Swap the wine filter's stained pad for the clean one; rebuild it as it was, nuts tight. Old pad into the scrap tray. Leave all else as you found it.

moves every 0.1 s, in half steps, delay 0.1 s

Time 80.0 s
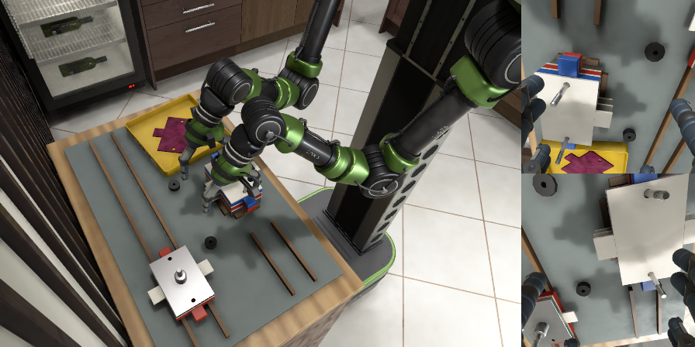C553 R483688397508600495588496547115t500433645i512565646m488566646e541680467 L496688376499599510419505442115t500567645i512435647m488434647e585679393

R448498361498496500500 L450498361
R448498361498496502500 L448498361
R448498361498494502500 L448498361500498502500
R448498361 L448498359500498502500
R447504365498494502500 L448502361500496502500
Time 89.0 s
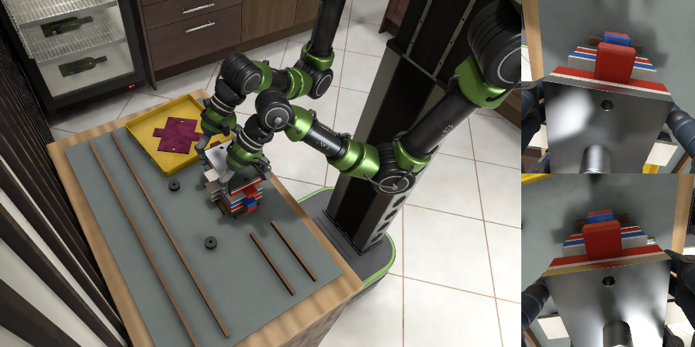C553 R490698418508600496586495551089t500447645i512553647m488554647e553685484 L504698397499599510420505440090t500553645i512447647m488445647e595682398

R502510500 L504508498
L504504500
hold
hold
R502498502
hold
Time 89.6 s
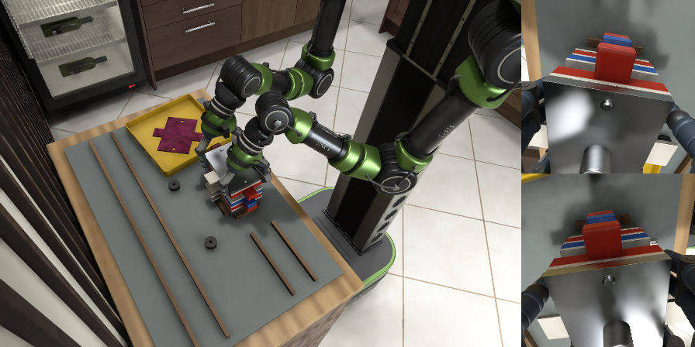C553 R490700418508600496586496552089t500447645i512553647m488554647e554685484 L504700397498599510420505440090t500553645i512447647m488445647e596682398

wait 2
R502498500498502500500 L502498498498502500500
R502502500 L500502498
R502506500 L500506498
R502510502 L502510500
R502512502 L502512500
R502514500 L502514500
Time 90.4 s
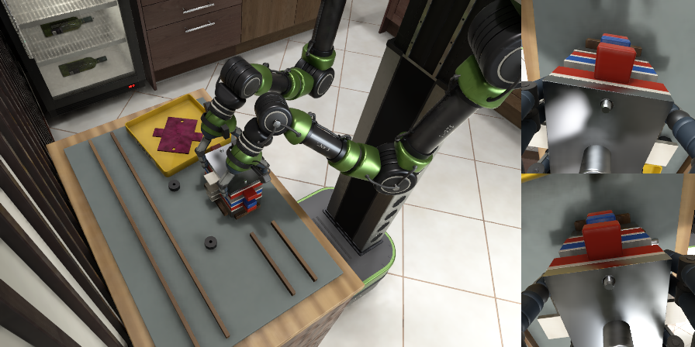C553 R490701418508600495586496551089t500447645i512553647m488554647e555685485 L504701397499600509420505441090t500553645i512447647m488445647e597682398

R502514500 L502516498
R502514500 L504516498
R502510500 L502512500
hold
R502502502 L502502500
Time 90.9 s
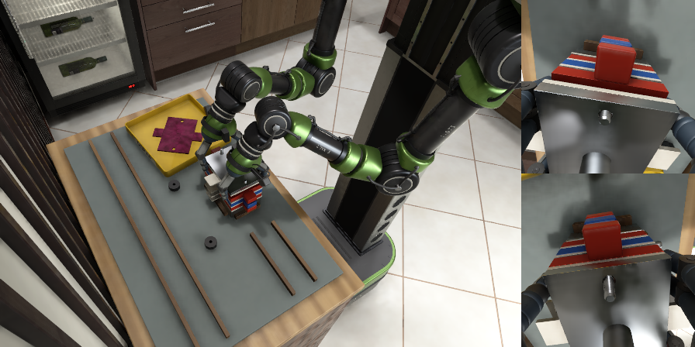C553 R491704418508600495586496551089t500447645i512553647m488554647e556685486 L504704397499600509420505441090t500553645i512447647m488445647e598683398

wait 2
Rt500515500i500488500m500488500 Lt500485500i500512500m500514500
R502498500t500504500i500497500m500496500 Lt500496500i500503500m500504500
R502496500t500499500i500501500m500501500 L502496500t500501500i500499500m500499500
R502494500t500498500i500502500m500502500 L502494500t500502500i500498500m500498500
R502486500t500497500i500503500m500503500 L502486500t500503500i500497500m500497500
R502476500t500495500i500504500m500504500 L502476500t500505500i500496500m500496500
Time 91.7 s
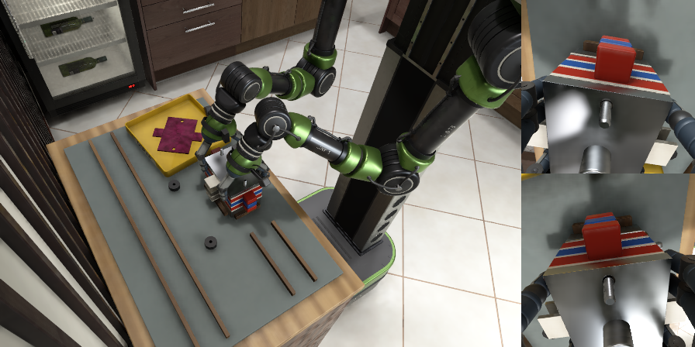C553 R491704418508600495586496551094t500444645i512555647m488556647e556685486 L504704397499600509420505441094t500555645i512444647m488443647e598683398

R502456500t500492500i500507500m500507500 L502456500t500509500i500492500m500493500
R502438500m500505500 L502438500t500507500i500495500m500496500
R502424500t500496500 L502424500
R502422500t500499500 L502420500
R502432500 L502432500
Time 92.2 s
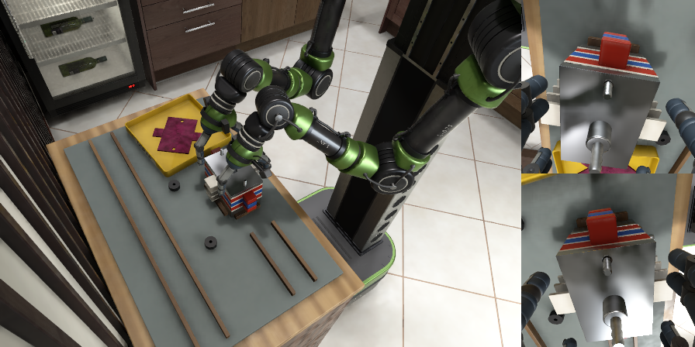C553 R490695418508600495586496551108t500436645i512562647m488562647e553685483 L504695396498600509420504441109t500563645i512438647m488437647e595682398

R502450500 L502450500
R502468500 L502470500
hold
hold
hold
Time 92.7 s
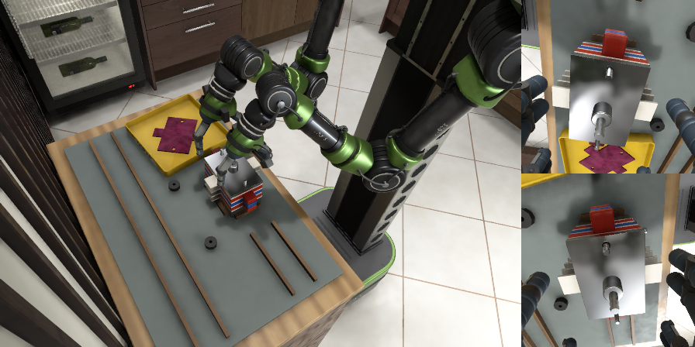C553 R490687418508600495586496551108t500436645i512562647m488562647e549684479 L504687396499600509420504441109t500563645i512438647m488437647e590680398

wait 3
R504500500
hold
L504500500
hold
hold
L502498500
hold
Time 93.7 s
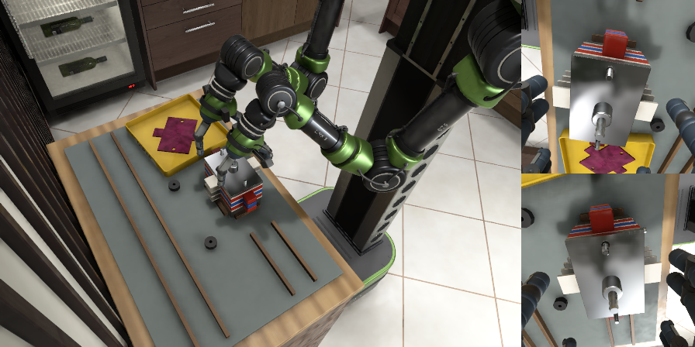C553 R491687418508600495586496551108t500436645i512562647m488562647e549684479 L504687396499600509420504441109t500563645i512438647m488437647e590680398

hold
R490500497t500509500i500493500m500492500 L497498490500496502500t500491500i500507500m500508500
R477498493498502502500t500512500i500489500m500489500 L491498477500492502500t500488500i500511500m500512500
R451498486496506502500t500512500i500489500m500489500 L475500453502484504500t500488500i500511500m500512500
R426500479494510501500t500512500i500489500m500489500 L462500429501474506500t500488500i500511500m500512500
R401500472492512499500t500512500i500489500m500488500 L448500407503466508500t500488500i500511500m500512500
R383502468490514501500t500512500i500489500m500488500 L438500392503460510500t500488500i500511500m500512500
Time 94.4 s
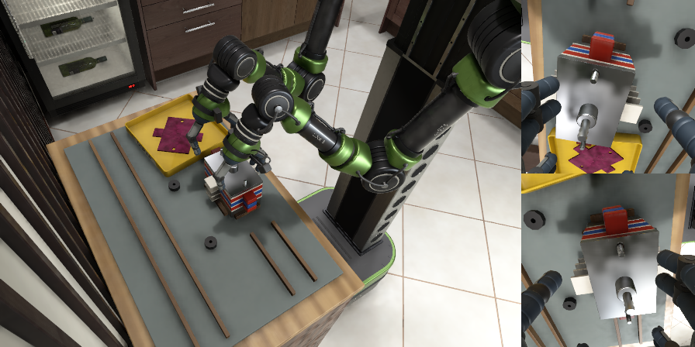C553 R485687417507599493587497549083t500450645i512550647m488550647e545683476 L501687391497599510424504435083t500550645i512450647m488450647e587680397

R375508467490514501500t500512500i500489500m500488500 L435506384503458512500t500488500i500511500m500512500
R379522470490514501500t500512500i500488500m500488500 L437520386503458512500t500488500i500512500m500512500
R400554476490512501500t500505500i500488500m500490500 L449552405501466510500t500495500i500511500m500506500
R429586484t500505500i500495500m500495500 L464584431501476506500t500495500i500505500m500505500
R463606490t500501500m500499500 L481606459500486504500t500499500i500501500m500501500
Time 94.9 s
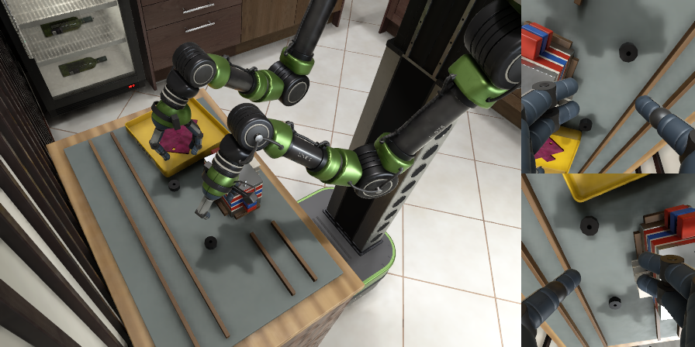C553 R462690410507599486591499541049t500467646i512534647m488533647e533679470 L488690370487599510443501418049t500533646i512466647m488467647e580677391

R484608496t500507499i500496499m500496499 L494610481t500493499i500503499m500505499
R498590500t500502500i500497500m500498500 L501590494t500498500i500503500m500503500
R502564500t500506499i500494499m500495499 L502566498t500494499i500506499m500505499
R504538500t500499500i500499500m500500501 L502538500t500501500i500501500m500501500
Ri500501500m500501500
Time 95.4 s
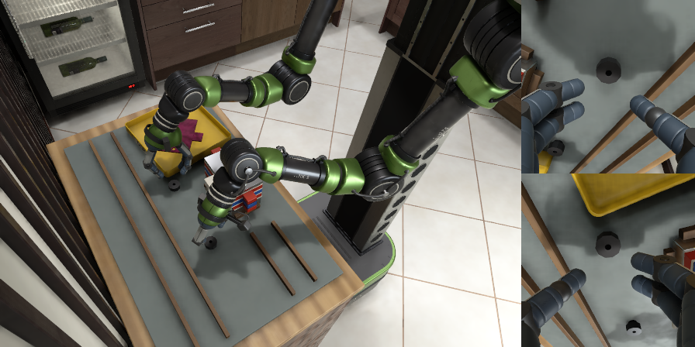C553 R457708409507599484592500540040t500471645i512528647m488528646e536681473 L486708365485599509448500414040t500529645i512471647m488471646e584678390

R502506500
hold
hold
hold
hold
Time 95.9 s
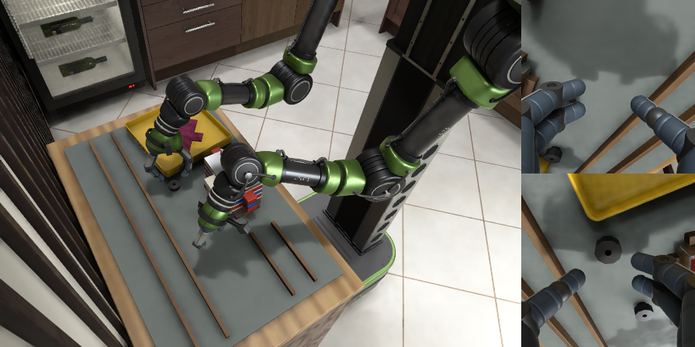C553 R457711409507599484592500540041t500470645i512529647m488529647e536681473 L486711365485599509448500414041t500530645i512471646m488472646e585679390

L500500504500504500500t500507500i500494500m500493500
L497500508500508500500t500515500i500485500m500485500
L492502517500520500500t500520500i500480500m500479500
L485504526500530500500i500484500
L480506534500538500500t500509500
L477506540500544500500
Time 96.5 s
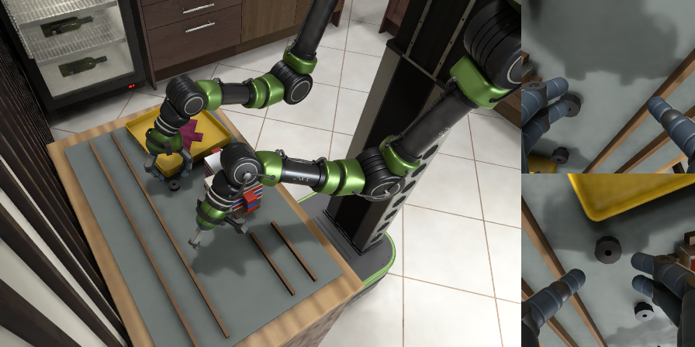C553 R457711409507599484592500540041t500470645i512529647m488529647e536681473 L484711367486599510442500419077t500548645i512454647m488454646e585679390

L475506541500548502500
L475506541500550502500
L475506541500550502500
L475506541502550502500
L475506539502548500500
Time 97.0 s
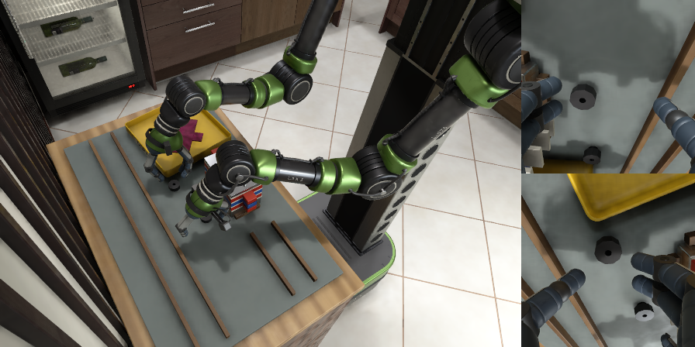C553 R457711409507599484592500540041t500470645i512529647m488529647e536681473 L480713375490599513420500440083t500551645i512451647m488450646e583678391

L477506538502544500500
L482504530500534500500
L489502521500524500500
L495500511500514502500
hold
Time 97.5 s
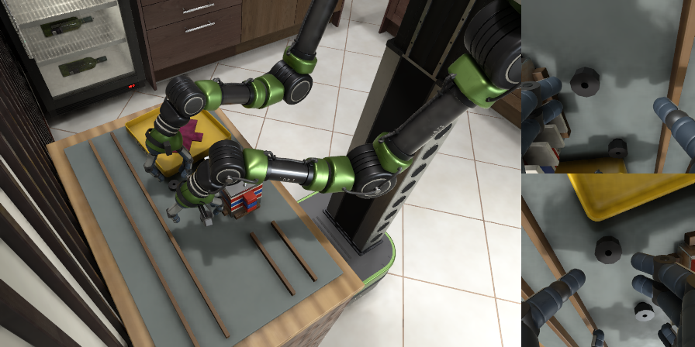C553 R457711409507599484592500540041t500470645i512529647m488529647e536681473 L475714381494599516407500464083t500551645i512450647m488450646e579676391

hold
hold
hold
R502508500 L504506500
R502520500500502500500 L504514500
R502542500 L504530500
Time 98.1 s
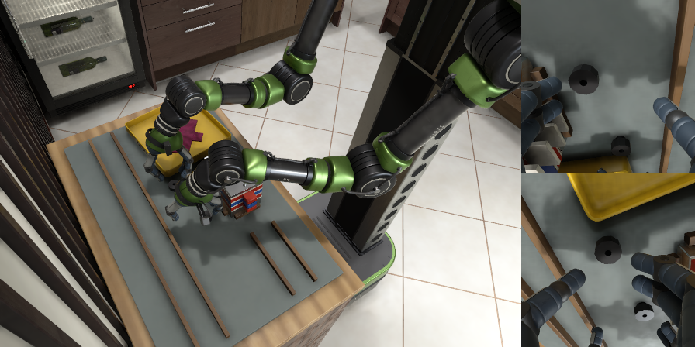C553 R457711409507599484592500540041t500470645i512529647m488529647e537681473 L475714382494598516406499467083t500551645i512450647m488450646e579676391

R504556500 L504540500
R504556500 L504542500
R504546500 L504534500
R502528500 L504520500
hold
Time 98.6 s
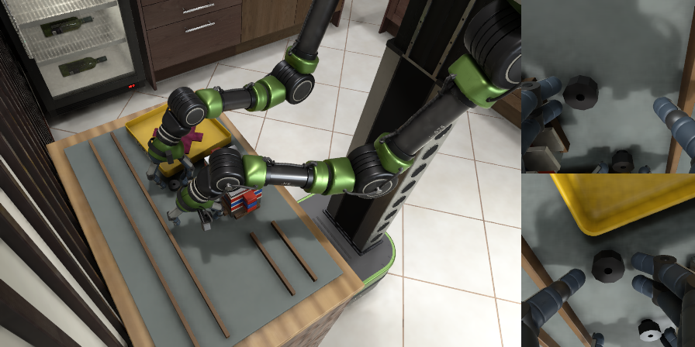C553 R457720409507599484592500539041t500470645i512529647m488529647e538681475 L475721382494598516406500467083t500551645i512450647m488450646e580677391

hold
L502500500
hold
hold
Rt500508500i500492500m500492500 Lt500491500i500508500m500509500
Rt500511500i500488500m500488500 Lt500488500i500512500m500513500
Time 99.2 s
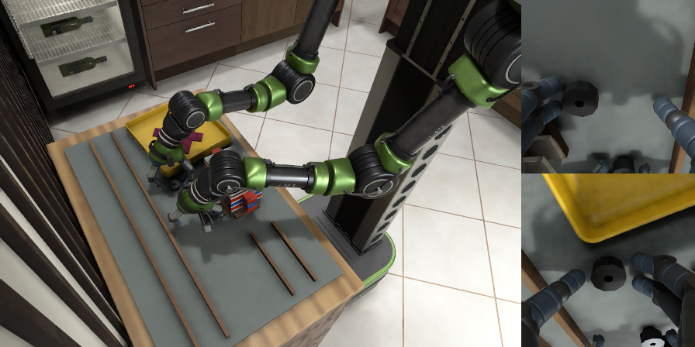C553 R457722409507599484592500539041t500470645i512529647m488529647e539682475 L475722382494598516406500467083t500551645i512451647m488450646e581677391

Rt500503500i500499500m500499500 Lt500488500i500512500m500513500
Rt500505499i500496499m500496499 Lt500488500i500512500m500512500
Rt500510497i500492498m500492498 Lt500488500i500512500m500512500
Rt500516494i500486496m500486496 Lt500488500i500512500m500512500
Rt500514495 Lt500488500i500512500m500512500
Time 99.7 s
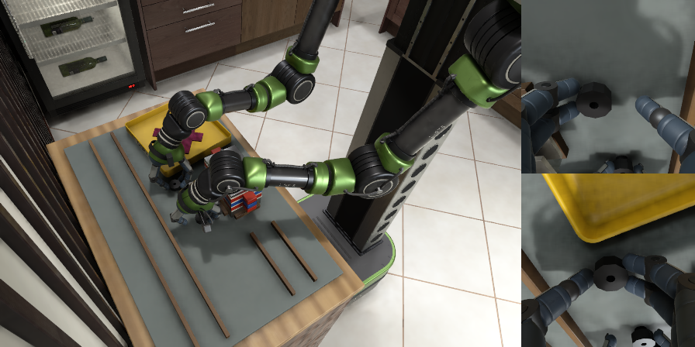C553 R457722409507599484592500539023t500480645i512520646m488521646e539682475 L475722382494598516406499467046t500532646i512468647m488469646e581677391

Rt500514495i500488496m500488496 Lt500488500i500512500m500511500
Lt500497499i500502499m500501500
Lt500492498i500506498m500506499
Lt500488495i500510497m500509497
Lt500485494i500513496m500512496
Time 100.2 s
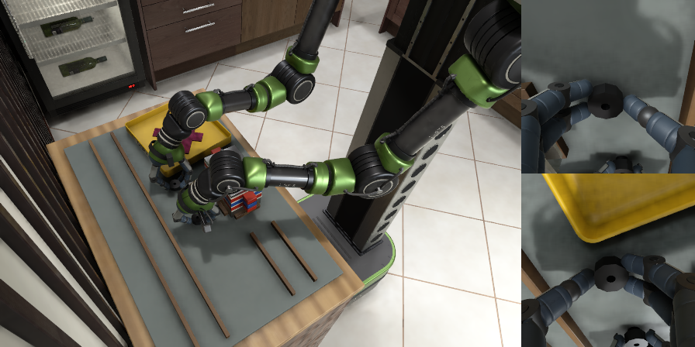C553 R457722409507599484592500539022t500481644i512520646m488520646e539682475 L475722382494598516406499467025t500521645i512478646m488479646e581677391

hold
Li500513496m500512496
Lt500488496
hold
hold
hold
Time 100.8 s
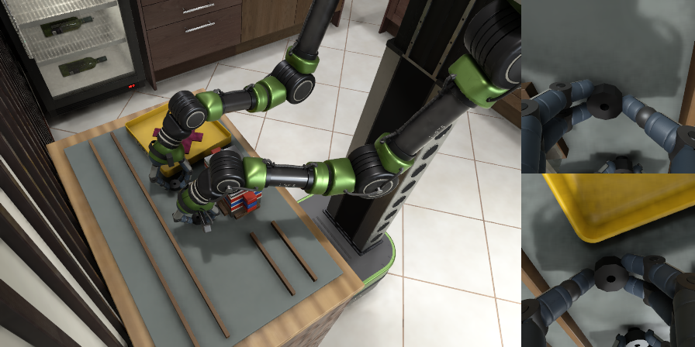C553 R457722409507599484592500539022t500481644i512520646m488520646e539682475 L475722382494598516406499467023t500519644i512479646m488479646e581677391

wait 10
R502488500 L502486498
R502472500 L504472496
R502442500 L505442493
R502414500 L507414489500500498500
R502388500 L510386485
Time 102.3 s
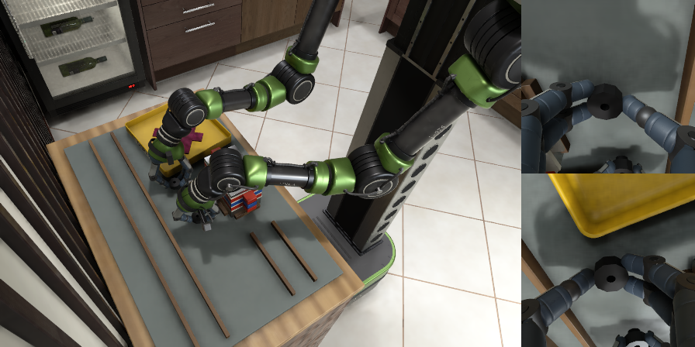C553 R457719409507599484592500539022t500481644i512520646m488520646e538681474 L475719381494598516406499467023t500519644i512479646m488480646e580677391

R504370500 L512370481
R510362503 L516360482500498500500
R519362506500498500500 L522362486500494500500
R550384518500494500500 L538384502500482500500
R583412528500492500500 L554414518500468500500
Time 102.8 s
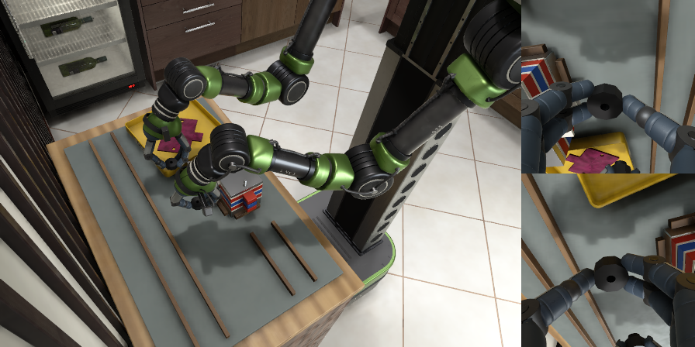C553 R457695409506599484592501539022t500481644i512520646m488520646e533679471 L477695378494598516406500466023t500519644i512479646m488480646e576675389

R612448539500490498500 L566450534500458498500
R628474543500488498500 L574474541500452498500
R628488543500488498500 L573488545500450500500
R618496540500488500500 L571496545500450500500
R593500531 L571500547500450500500
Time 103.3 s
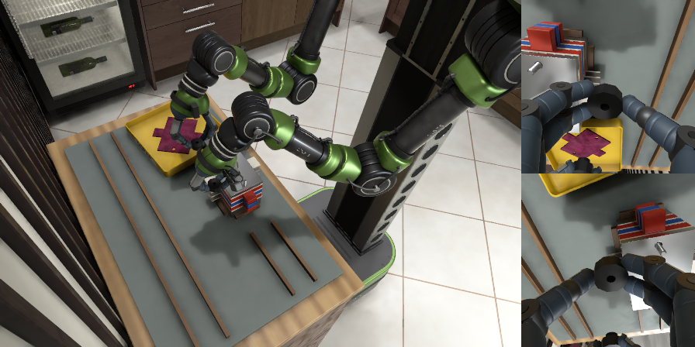C553 R476684416507598484589501545022t500481644i512520646m488520646e541682475 L489684383490598514418500443023t500519644i512479646m488480646e581677393

R566500522500494498500 L569500544500452500500
R539500513 L568500542500454500500
L562500539500458500500
L549500530500466498500
Rt500512496 L536498522500476498500
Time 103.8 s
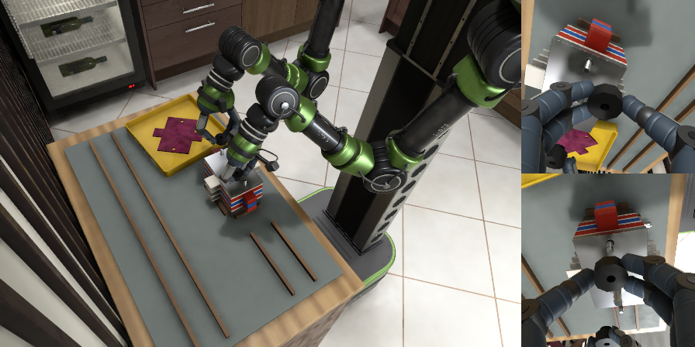C553 R489684420508598484588500548022t500481644i512520646m488520646e550684481 L502684392485598510440499420023t500519644i512479646m488480646e590681398

L523498513500486498500
hold
hold
hold
hold
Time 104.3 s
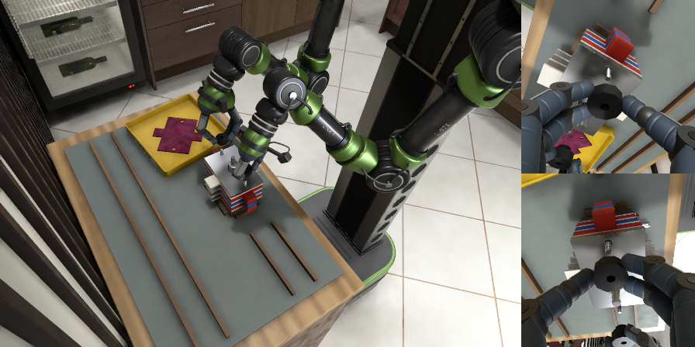C553 R489684420509598484588500548022t500481644i512520646m488520646e550684481 L506684395485598509449500414023t500519644i512479646m488480646e592681399

L502500500
R502502500502500500500 L502504500
R502508500 L502508500502500500500
R502512500504500500500 L502512500
R502514500 L502514498504500498500
R502514500504500500500 L502516498t500489497m500513496
R502514500 L502516498
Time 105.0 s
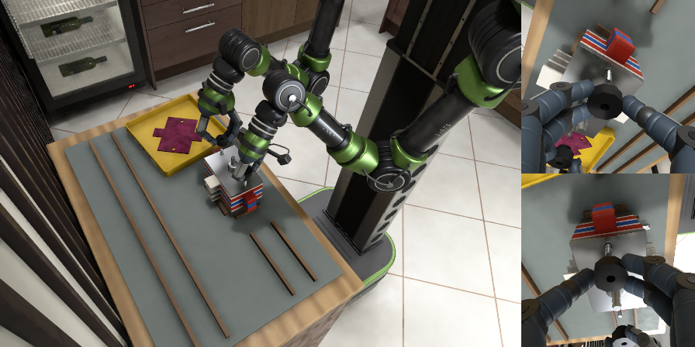C553 R489686420509599486588499548022t500481644i512520646m488520646e550684482 L506686395485598510449501414023t500519644i512479646m488480646e593681399

R502514500 L502516500
R502514500 L502516500502500500500
R502514500502500500500 L502514500t500487496i500511497m500511496
R502514500 L502514500
R502516498 L502514500
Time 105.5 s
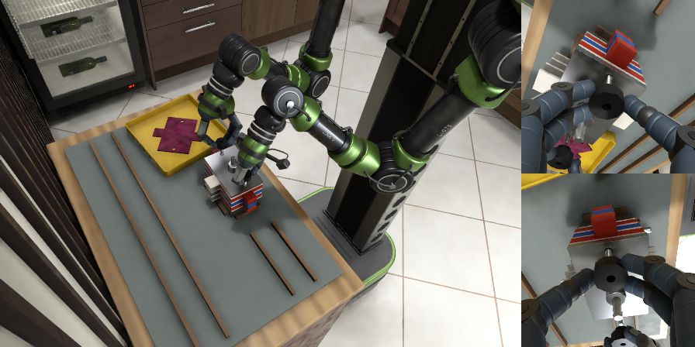C553 R489689420509599487588499548022t500481644i512520646m488520646e551684483 L506689394486598511449503414023t500521645i512480646m488481646e595682398

R502516498 L502514500502500498500
R502514500 L502514500
R502514500 L502514500
R502514502 L502516500500500500500
R502514500 L502516500
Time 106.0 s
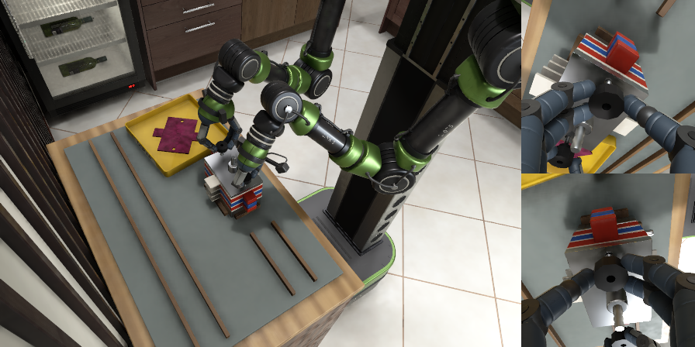C553 R489692420509599488588498548022t500481644i512520646m488520646e552685484 L506692394487598512449504414023t500521645i512480646m488481646e596682398

R502514500 L502514500
L502510500
hold
hold
hold
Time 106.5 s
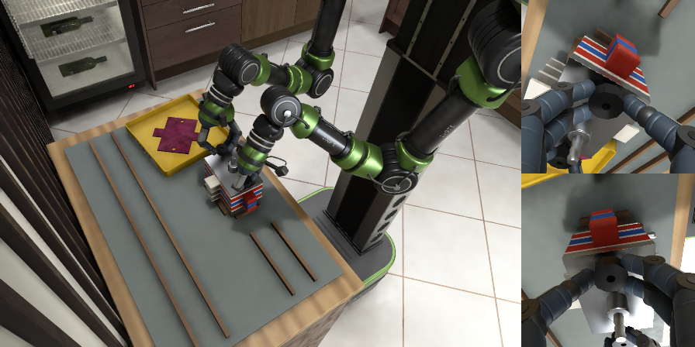C553 R489695420509599488588498548022t500480644i512520646m488520646e554685485 L506695394487598512448504414023t500520645i512480646m488481646e597683398

Rt500510497i500491497m500491497 Lt500490497i500509497m500509497
R502496500t500503499i500497499m500497499 L500498500t500497499i500503499m500503499
Rt500499500i500501500m500501500 L500496500t500501500i500499500m500499500
R500496500t500498500i500502500m500502500 L502496502t500502500i500498500m500498500
R491496495498500502500t500497500i500503500m500503500 L511496513496500502500t500503500i500497500m500497500
R482500486494500501500t500496500i500504500m500504500 L513498528494500503500t500504500i500496500m500496500
R492500469t500497500 L498500538t500505500i500496500m500496500
R511500459 L473500537t500503500
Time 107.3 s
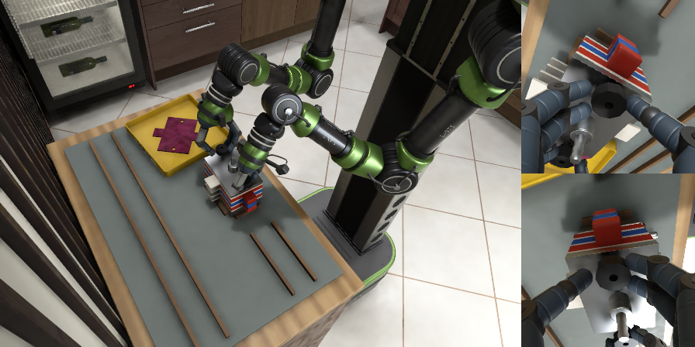C553 R488694419508599487588499548031t500476645i512525647m488525646e553685484 L507695395486598511449502414032t500526645i512476647m488477646e598683398

R539500472 L457500509
R554500504i500492499 L457502473m500499501
R528500552498500500500i500491498 L503500440t500497500
R490500583t500499500i500497499 L556500432m500499500
R452498565t500498500i500501500 L584498470
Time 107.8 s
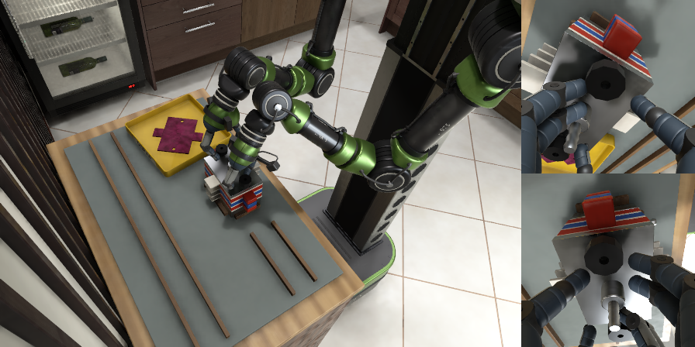C553 R493695417508599486588500548033t500475645i512526646m488526646e556685486 L501695395486598510448501414039t500529645i512472647m488473647e593682399

R441500523 L573498513i500507499
R471498458t500503500m500501500 L514500552m500506499
R512500419t500501500 L452500563
R550500435 L422500529m500501500
R565500479t500499500m500495499 L433500488
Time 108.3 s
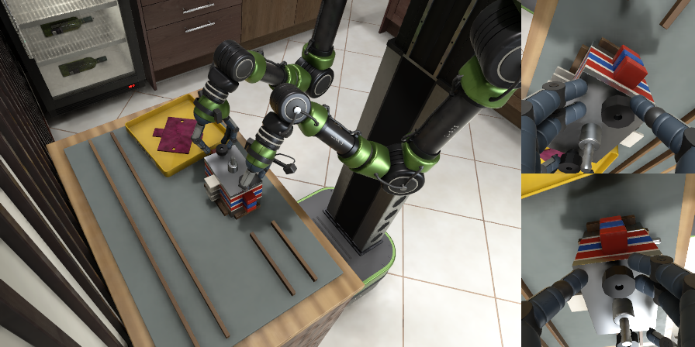C553 R487694420509598485587500549038t500473645i512526646m488531647e553685484 L509695396485598509449500414041t500531646i512473647m488473646e600683398

R535500542m500498500 L492500451t500496499
R494498582 L554498438t500499500
R454498565 L582498469
R441500521t500504500 L573498513i500508499
R469500456t500504500 L512500550i500503499
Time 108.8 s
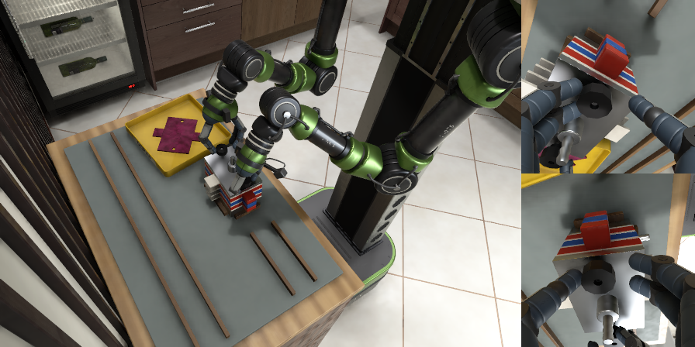C553 R490695424508598485587500548040t500469646i512527646m488527646e557685488 L507695391485598510449501414041t500528646i512471647m488468647e599683397

R512500417t500501500 L452500563i500501500
R550500435 L424500529
R565500479 L435500488
R535500542 L494500449t500496499
R494498582 L554498436t500499500
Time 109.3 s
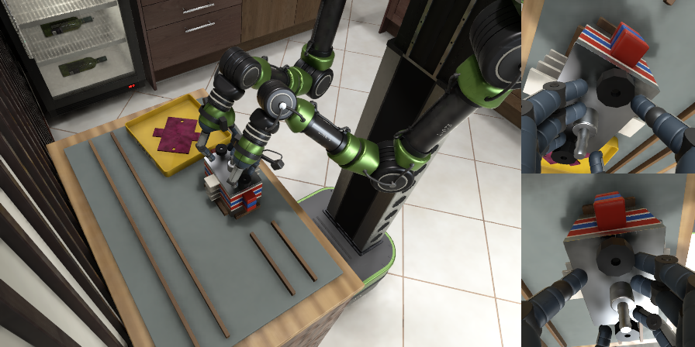C553 R491695415509599485587500549038t500472645i512529646m488527647e554685484 L502695397486599509449501414039t500529646i512473647m488473647e594682399

R454496565 L582498469
R441498519 L571498512i500508499
R469498456t500504499 L512500550i500503499m500506499
R512500419t500501500 L452500563
R550500435 L424500529m500501500
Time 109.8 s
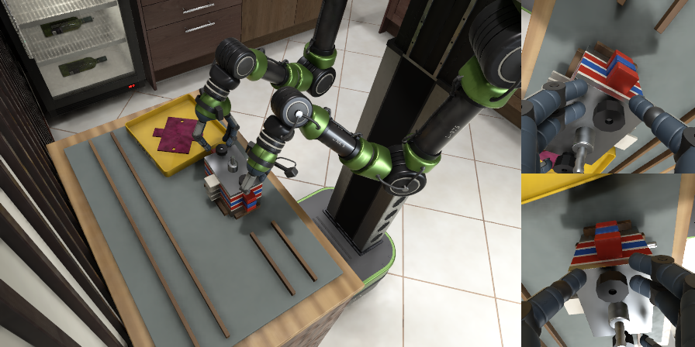C553 R486695423508598485587500548038t500472645i512527646m488528647e554685486 L511695394485598509449500414038t500528646i512473647m488472647e602684398

R565500479 L433500488t500497499i500499500
R536500540 L494498449t500496499
R494498582 L554496436
R454498565 L582498469i500503500
R441500521 L571498512t500501500i500508499
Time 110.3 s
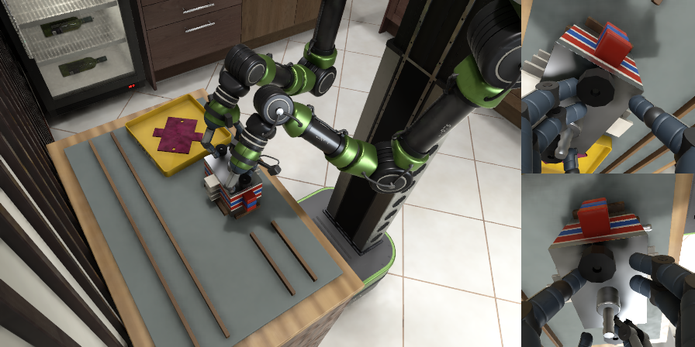C553 R492695420508598485587500549041t500469646i512527646m488527647e557685488 L503695393486598510449501414041t500528645i512466647m488473647e596682398

R471500456t500504499 L512500550m500506499
R512500417t500501500 L452500563i500501500
R550500433 L424500529m500501500
R565500475 L431500490t500497500
R546500522 L474500461t500496500
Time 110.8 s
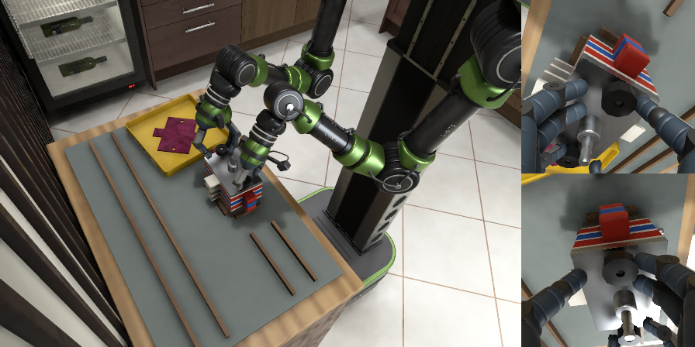C553 R489695417509599485587500549041t500472646i512532647m488529647e553685484 L505695398485598509449500414041t500531646i512473647m488473647e597682399

R517498546 L517498456
R488498535 L539498478
R472498513 L540500499i500508499
R476500499t500505499 L527500509i500509498
L515500510
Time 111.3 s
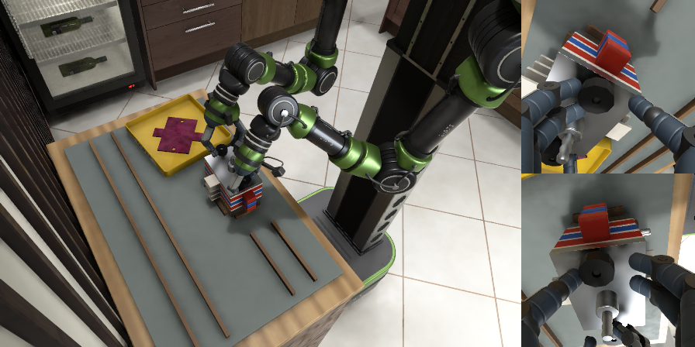C553 R492695420508598485587500549041t500469646i512527646m488527647e557685488 L504695393485598510449501414039t500528646i512470647m488473647e597682398

R494498499 Li500501500
Rt500500499
Rt500499500 L504498502
Rt500499500 Li500499500
R500500500 L504498502
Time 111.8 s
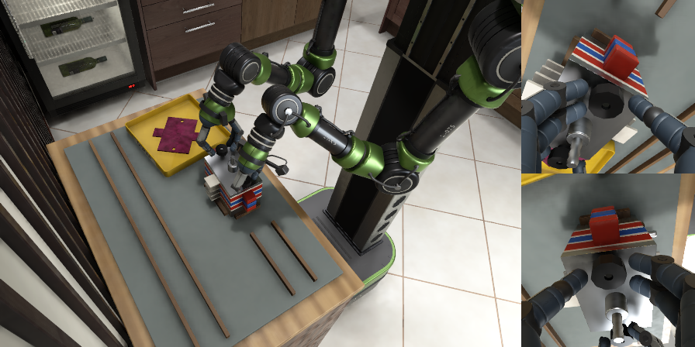C553 R490695420508598485588500548037t500472645i512527646m488527647e555685486 L506695395485598509449501414037t500527646i512474647m488473647e598683398

R489500495 L509498513
R479500487 L511498527
R489498471 L494500538
R511498459 L472500535500502500500
R539498472 L455502509500502500500t500496499
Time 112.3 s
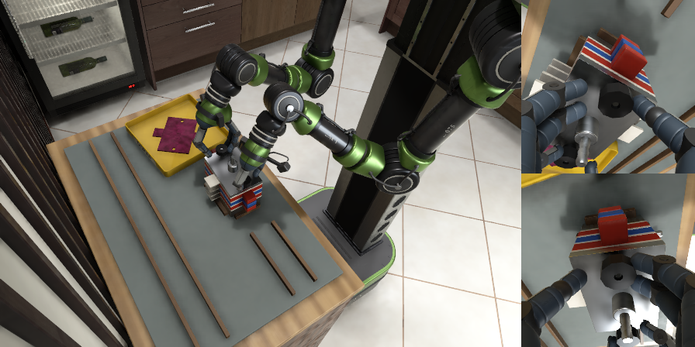C553 R487695419509599485588500548040t500472645i512530647m488528647e553685485 L507695397485598509449500414041t500531646i512473647m488473647e599683399

R554500502i500492499 L459500471t500495499
R530500552i500492499 L505500440
R492500584i500497500 L556498432
R454498567i500500501 L582498469t500501500
R441500521t500504500 L571500512i500507499
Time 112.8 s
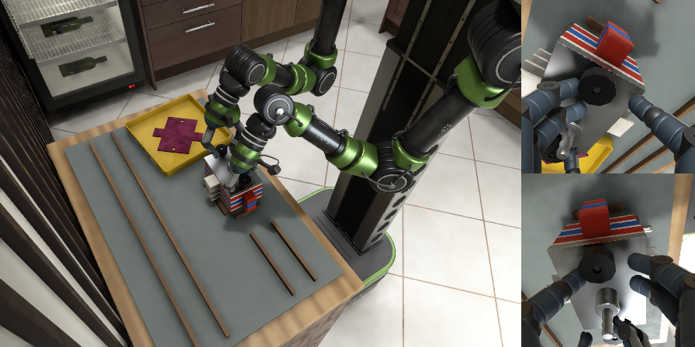C553 R492695421508598485587500548040t500469646i512525646m488527647e557685488 L503695393485598510448501415040t500527645i512467648m488473647e596682398

R471500458i500501500 L512500550
R512500419 L452500563i500501500
R550500435 L424500529
R565500479 L433500488t500496500
R536498540 L494500449
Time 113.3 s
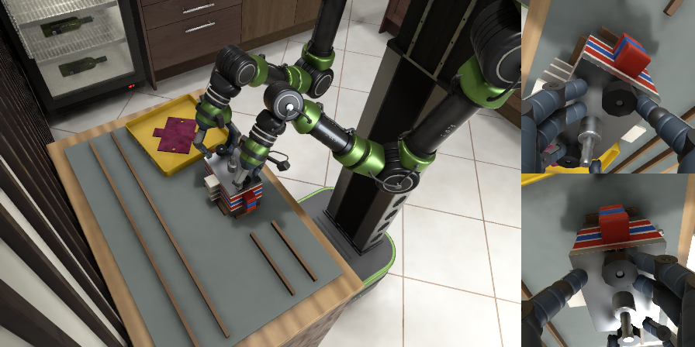C553 R489695417509599485587500549040t500472646i512531647m488528647e553685484 L505695398485598509448500414041t500531646i512473647m488473647e597682399

R494498582 L554498438
R454496565 L584498470
R441500521 L573498513i500508499
R471500456 L512500550m500505499
R510500417 L452500563i500501500
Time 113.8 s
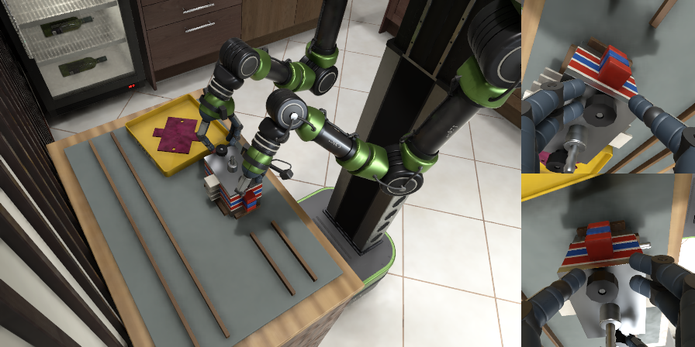C553 R488695425508598485587500548038t500471646i512527647m488527647e557685488 L510695392485598509448500414039t500528646i512472647m488471647e602683397

R550500435 L422500529
R563500479500502502500 L433500490
R535500542 L494500451t500496499
R494498582 L554498438t500499499
R456496565 L584498470
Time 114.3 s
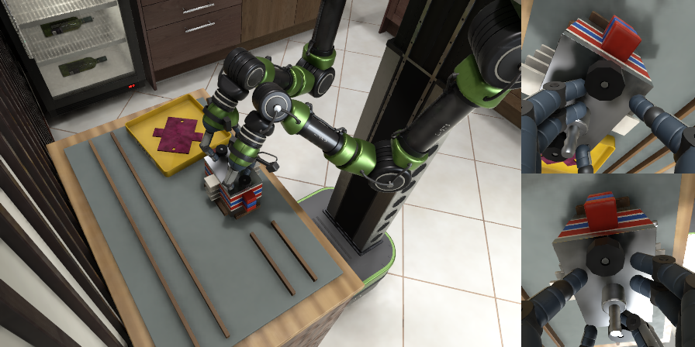C553 R493696418508599485588500548038t500472646i512528647m488527647e556685487 L501696396486599509448500415038t500528646i512472647m488473647e594682399

R441498521 L571498512i500507499
R471500456t500503499 L512498550i500503499
R510500419 L453500561
R550500435 L424500529
R565500479 L433500488
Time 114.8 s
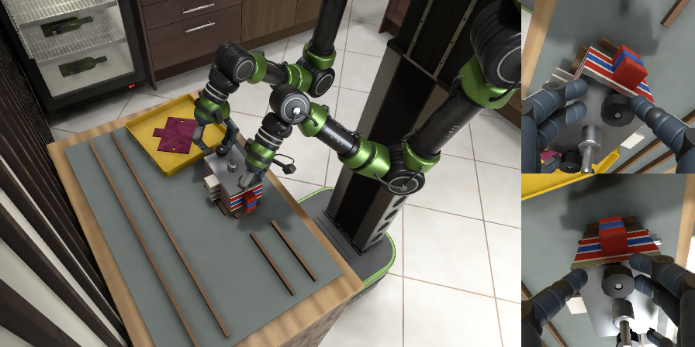C553 R487695420508599485588500548039t500472646i512527647m488532647e554685485 L509695396485598509448500414041t500531646i512473646m488473647e600683398

R536500540 L494500451t500496500
R494500582 L554498438t500499500
R454498565 L582498469
R441498521 L571498512i500507499
R471498458 L512500550i500503500
